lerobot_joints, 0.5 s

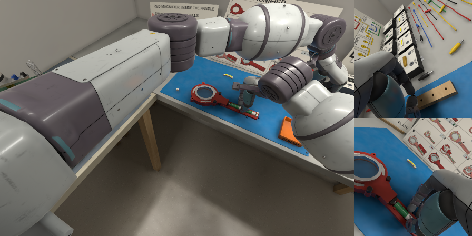R joints 81 32 -60 116 34 -88 52, 689 -4 26, -1 -1 -100, 97 25 -1, 12, tips 21 44 152, 30 77 155, 6 75 154. L joints 110 6 -86 60 94 -53 -37, 863 -226 47, 17 3 -98, -11 99 1, 0, tips 25 -44 133, 27 -70 136, 9 -55 82. Torso joints 421. Base. Camera 204 33 502, 53 27 -80, 46 -89 0
{"right_j1.pos": 81.3, "right_j2.pos": 32.3, "right_j3.pos": -60.5, "right_j4.pos": 116.4, "right_j5.pos": 34.1, "right_j6.pos": -88.0, "right_j7.pos": 52.4, "right_grip.pos": 10, "right_thumb_x.pos": 21.2, "right_thumb_y.pos": 43.8, "right_thumb_z.pos": 151.6, "right_index_x.pos": 30.0, "right_index_y.pos": 77.4, "right_index_z.pos": 154.8, "right_middle_x.pos": 5.7, "right_middle_y.pos": 74.7, "right_middle_z.pos": 153.5, "left_j1.pos": 109.8, "left_j2.pos": 5.7, "left_j3.pos": -86.2, "left_j4.pos": 60.2, "left_j5.pos": 93.5, "left_j6.pos": -52.5, "left_j7.pos": -37.3, "left_grip.pos": 0, "left_thumb_x.pos": 25.0, "left_thumb_y.pos": -44.1, "left_thumb_z.pos": 133.2, "left_index_x.pos": 27.1, "left_index_y.pos": -69.7, "left_index_z.pos": 136.1, "left_middle_x.pos": 8.8, "left_middle_y.pos": -54.7, "left_middle_z.pos": 82.0, "t1.pos": 420.8, "forward.pos": 0.0, "left.pos": 0.0, "turn_left.pos": 0.0}

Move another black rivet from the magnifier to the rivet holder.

{"right_j1.pos": 80.4, "right_j2.pos": 32.5, "right_j3.pos": -61.2, "right_j4.pos": 115.8, "right_j5.pos": 32.9, "right_j6.pos": -86.6, "right_j7.pos": 52.3, "right_grip.pos": 7, "right_thumb_x.pos": 21.3, "right_thumb_y.pos": 45.1, "right_thumb_z.pos": 152.2, "right_index_x.pos": 30.0, "right_index_y.pos": 72.6, "right_index_z.pos": 153.4, "right_middle_x.pos": 5.8, "right_middle_y.pos": 74.8, "right_middle_z.pos": 153.5, "left_j1.pos": 109.2, "left_j2.pos": 5.5, "left_j3.pos": -86.2, "left_j4.pos": 59.8, "left_j5.pos": 93.2, "left_j6.pos": -51.6, "left_j7.pos": -37.9, "left_grip.pos": 0, "left_thumb_x.pos": 25.1, "left_thumb_y.pos": -47.0, "left_thumb_z.pos": 131.6, "left_index_x.pos": 28.2, "left_index_y.pos": -66.4, "left_index_z.pos": 133.9, "left_middle_x.pos": 8.7, "left_middle_y.pos": -54.6, "left_middle_z.pos": 82.0, "t1.pos": 419.9, "forward.pos": 0.0, "left.pos": 0.0, "turn_left.pos": 0.0}
